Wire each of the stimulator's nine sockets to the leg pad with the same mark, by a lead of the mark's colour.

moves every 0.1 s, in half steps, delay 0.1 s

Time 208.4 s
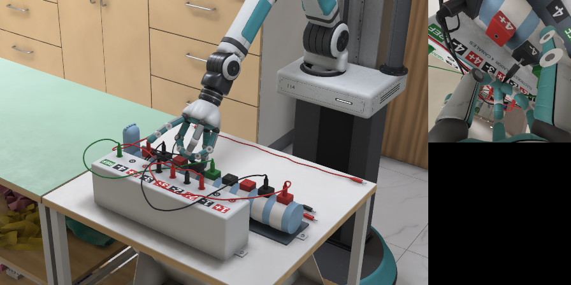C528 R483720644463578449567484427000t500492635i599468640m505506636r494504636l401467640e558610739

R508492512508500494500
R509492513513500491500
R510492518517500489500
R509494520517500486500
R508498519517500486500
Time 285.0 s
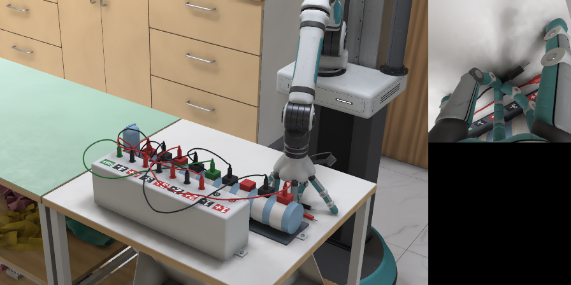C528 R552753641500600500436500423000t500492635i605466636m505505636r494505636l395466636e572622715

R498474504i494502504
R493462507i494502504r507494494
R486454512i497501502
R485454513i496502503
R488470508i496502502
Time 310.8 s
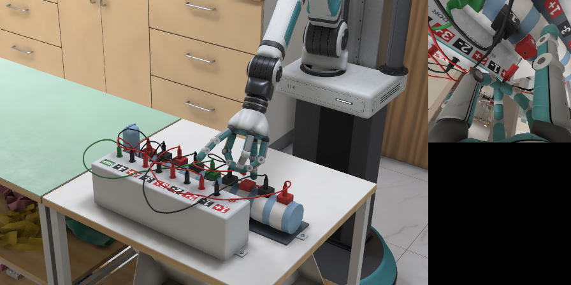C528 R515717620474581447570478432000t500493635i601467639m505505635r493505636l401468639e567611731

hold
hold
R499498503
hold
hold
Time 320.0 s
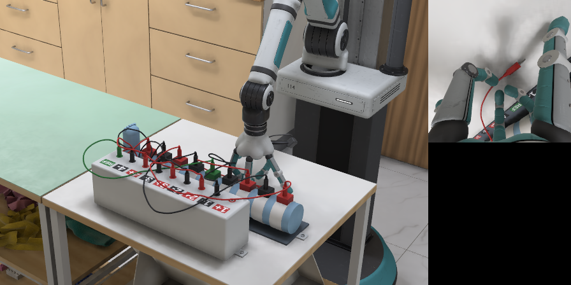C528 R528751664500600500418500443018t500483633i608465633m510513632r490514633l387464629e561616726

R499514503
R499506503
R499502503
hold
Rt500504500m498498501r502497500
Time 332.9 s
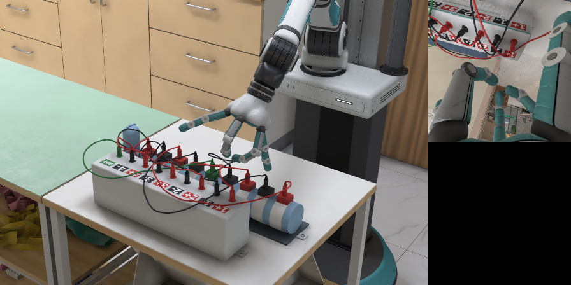C528 R508693598457584467524475406021t500482633i612464630m511515632r489515632l387463629e567624714

R515488555501502494500
R523490584502504492500
R527496607502506489500
R530502620503506486500
R532508623504506485500
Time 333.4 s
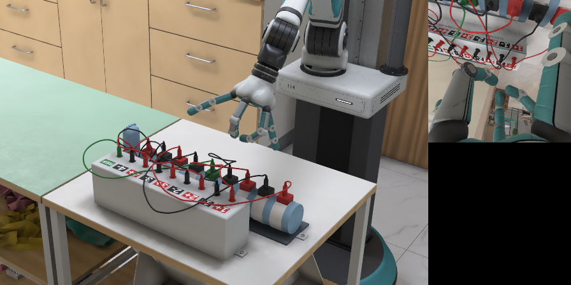C528 R515692621463588469519475405021t500482633i612464630m511515632r489515632l387463629e572609733

R532508623504506485500
R532508623504506485500
R531506624504506485500t500498499m501501500r499501500
R531508624507506486500t500494499m503504500r497504500
R532508623507506486500t500491500m505507500r495507500
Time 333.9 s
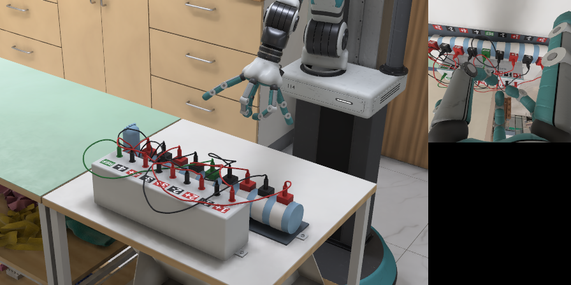C528 R524695654473593474511476404024t500480632i612464630m512516632r488516632l387463629e580599757

R532508623505506487500t500489500m506509500r494509500
R531506624505506487500t500489503m507510503r493510503
R531506617505506487500t500489507m507510507r493510507
R527506605505506487500t500491509m507509510r493509510
R519504579505504489500t500491510m507510511r493509511
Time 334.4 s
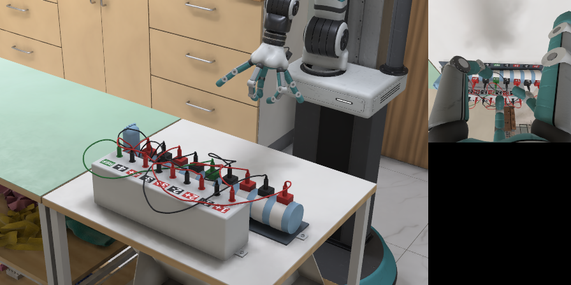C528 R533697686483596478503478402057t500463639i612464630m521530639r479530638l387463629e591597781

R512504550t500491507m507510508r493509508
R504504524503502498500t500490505m507509505r493509505
R500506507t500489502m507509502r493509502
Rt500488500m507509500r493510500
Rt500486500m507510500r493510500
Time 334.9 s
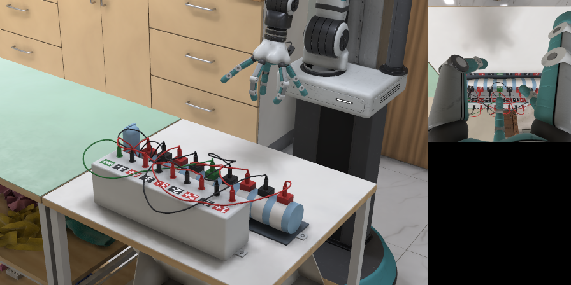C528 R535699692485597480501480402090t500448646i613464630m531543647r468543647l387463629e593597785

R498500501t500486500m507510500r493510500
Rt500487500m507510500r493510500
Rt500488500m507510500r493510500
Rt500489500m507510500r493510500
Rt500489500m507510500r493510500
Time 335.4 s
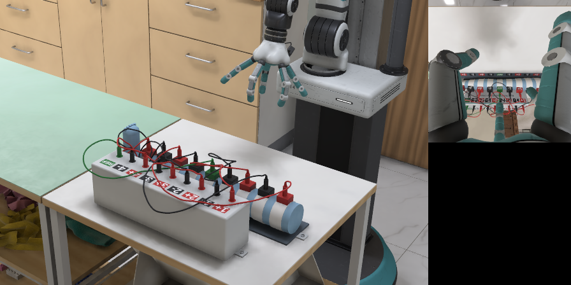C528 R535699692485597480501480402127t500428646i613464630m542558647r458558647l387463629e593597784

Rt500488500m507510500r493510500
Rt500488500m507509499r493509499
Rt500489500m507509499r493509499
hold
R498500501
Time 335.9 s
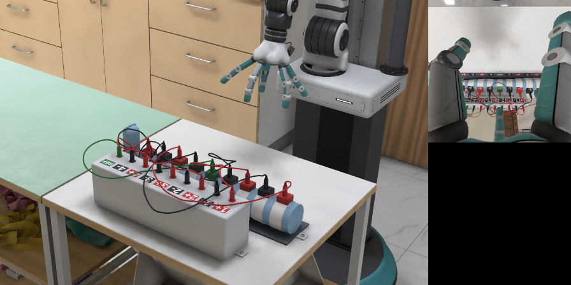C528 R535699692485597480501480402158t500411647i613464630m552572646r448572646l387463629e593597784

hold
Rr500500501
hold
hold
hold
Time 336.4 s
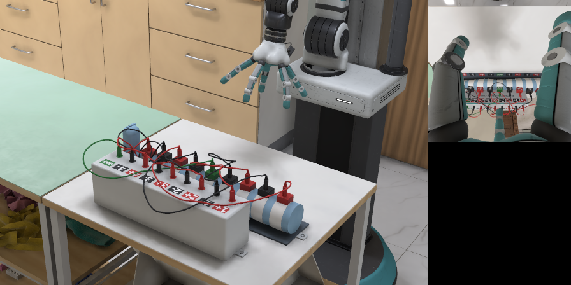C528 R535699692485597480501480402158t500410647i613464630m553573646r447573647l387463629e593597784

hold
hold
hold
hold
hold
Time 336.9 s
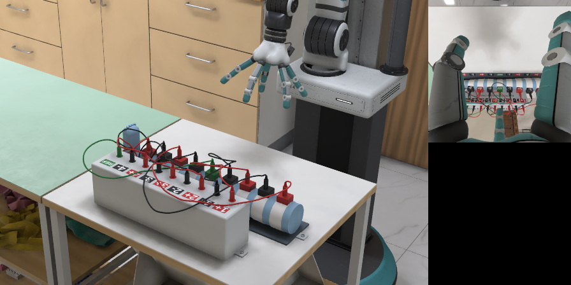C528 R535699692485597480501480402158t500410647i613464630m553573646r447573647l387463629e593597784

done
